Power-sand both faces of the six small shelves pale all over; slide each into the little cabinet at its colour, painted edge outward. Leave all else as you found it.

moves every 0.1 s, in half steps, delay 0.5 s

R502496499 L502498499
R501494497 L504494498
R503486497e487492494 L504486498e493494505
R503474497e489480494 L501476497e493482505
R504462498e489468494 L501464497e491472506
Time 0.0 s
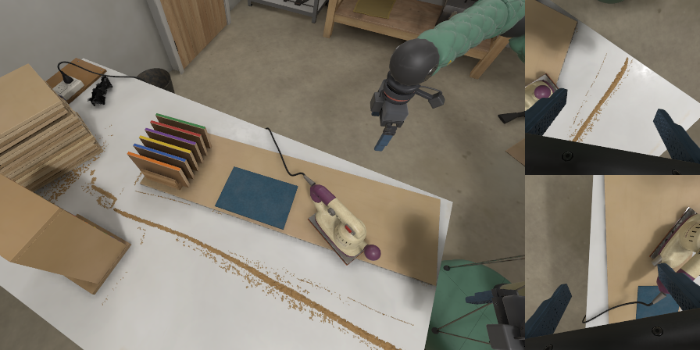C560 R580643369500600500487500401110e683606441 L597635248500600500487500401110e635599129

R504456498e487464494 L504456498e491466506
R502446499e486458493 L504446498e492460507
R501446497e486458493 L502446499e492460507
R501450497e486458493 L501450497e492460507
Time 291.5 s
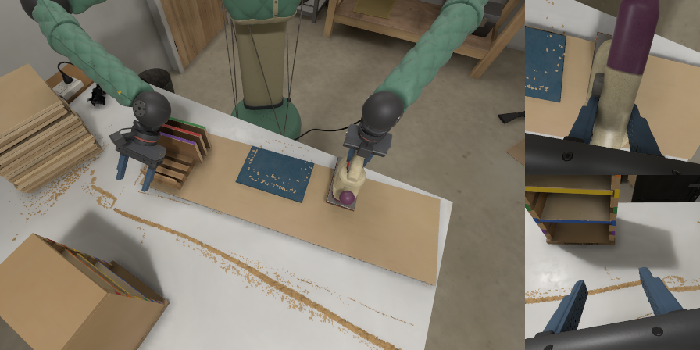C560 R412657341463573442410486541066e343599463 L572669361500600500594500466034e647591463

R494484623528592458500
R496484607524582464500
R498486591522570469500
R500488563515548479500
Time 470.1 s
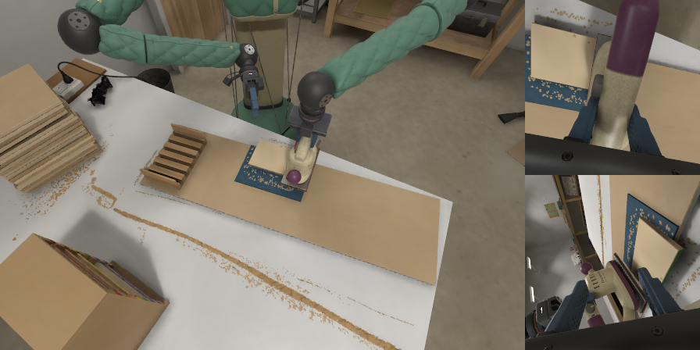C560 R497676419510537408497593537066e382614436 L541670376500600501594500465034e639593457

R504500509500506500500 L509488496
R507500508500506500500 L513488495
R507500508500506500500 L513488495
R506500509502506499500 L513488495
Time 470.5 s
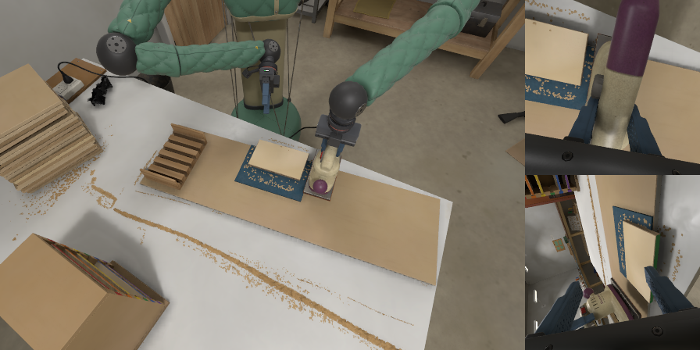C560 R504678424493540409504592540079e395623433 L555670370500600500594500465034e643592459

R504500509502506499500 L512486497
R519502514501502497500e538472482 L510486498
R532506521505498496500e583404455 L511486495
R532504520506500498500e613350448 L513488495e490510491
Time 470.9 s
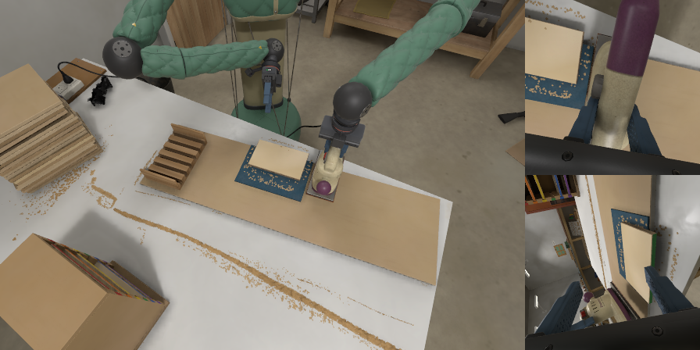C560 R505678425489540409505592540079e398625432 L557669369500600500594500466034e643592460

R508504510503506501500e620332460 L516490496e490508491
R484494498499514503509e618324476 L515484494
R484498504499522503500e591402491 L527488491
R505498517503526501511e563486496 L539480480
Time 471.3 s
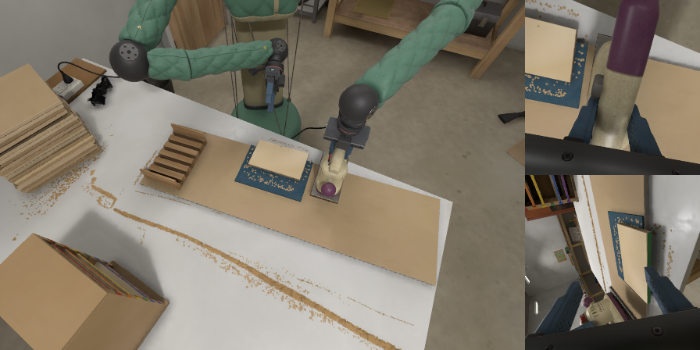C560 R509679427487542410508591541079e409618428 L560669367500600500594500466034e644592461

R515512526504522500500e542530498 L538490482e496518495
R512500514503516501500 L524484486e491512493
R504502509e522498500 L508492499e490510491
hold
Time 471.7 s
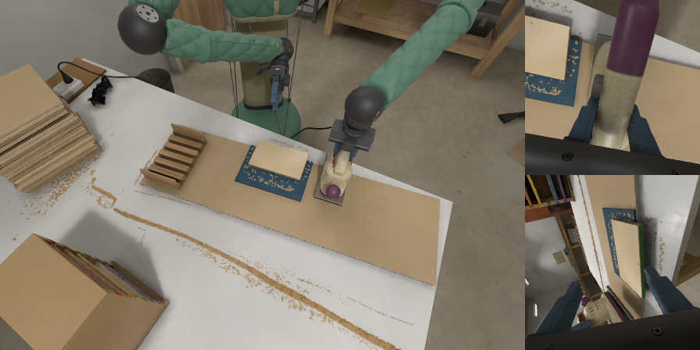C560 R510680428482542411509591541080e433587422 L564670366500600501594500466034e645591461

hold
hold
hold
hold
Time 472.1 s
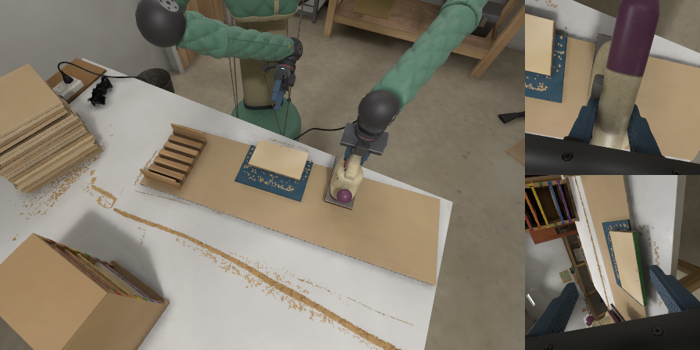C560 R513681432469543415514590541090e440590422 L571670362500600501594500465034e646592462

R499500503 L496488502
R496500502 L496488502
L496488502
R497498503
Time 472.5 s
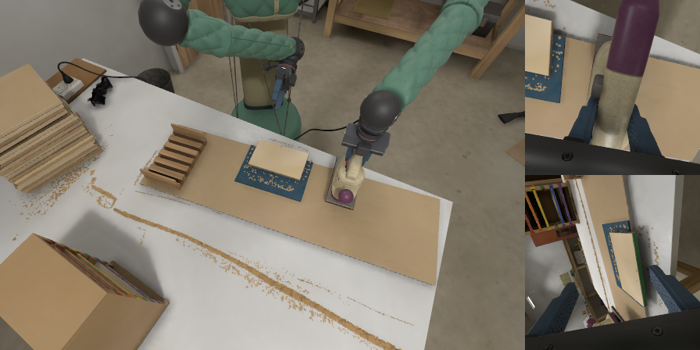C560 R513681432469543415514590541090e441590422 L571669362500600500594500466034e647592463

hold
hold
hold
hold
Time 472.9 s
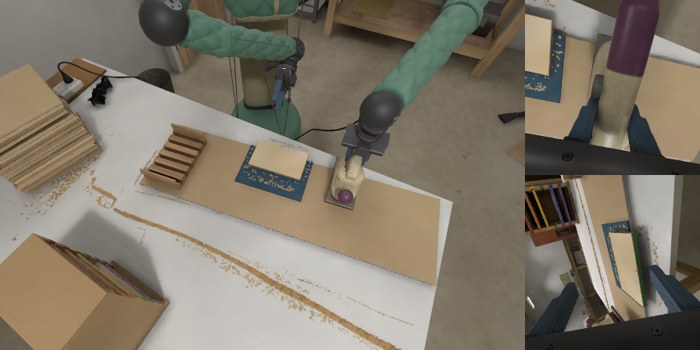C560 R512682432469543415514590541090e441590422 L571670362500600500594500466034e646592462

R501504493
R508516477496500500500
R517532456492502501500
R526544442491502504500e533522502
R531550432489502505500e539526501 Le489510489
R530550430488502503500e540530503
R521540433490500502500
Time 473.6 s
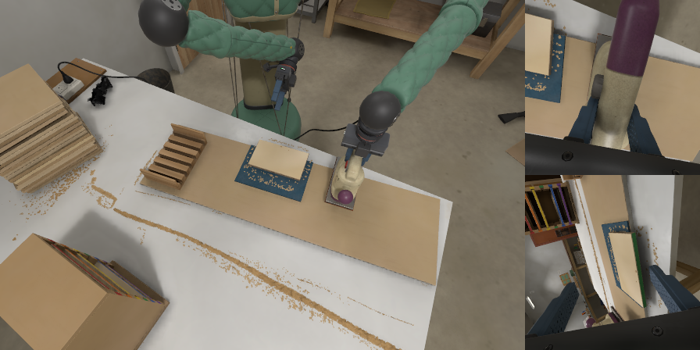C560 R513683430469543415514590541090e442591422 L571670362500600500594500466034e646592462

R510536440492500501500
R495520444
R485506448e488498498
R481500454e486492497
